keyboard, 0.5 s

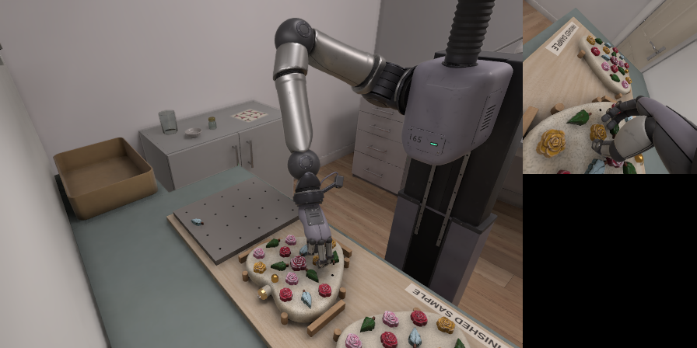R 103 497 485, 0 100 0, 15 0 -99, 26, tips 12 20 104, 21 59 105, 5 58 105, -9 36 47. Base. Camera 569, -2 51 86, 100 5 0

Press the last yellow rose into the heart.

> d2 r5 s21 k8 l1 z7 thumb 1 -1 0 index -1 1 0 middle 0 2 0 ring 0 -2 7
